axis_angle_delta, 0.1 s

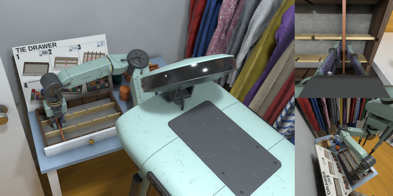R 599 201 35, 0 0 -100, 20 98 0, 17. Base. Camera -184 469 1056, 49 -50 -72, -61 -78 12

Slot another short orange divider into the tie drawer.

position: 0.0 -0.3 3.7; rotation: -0.05 -0.17 0.98 0.3
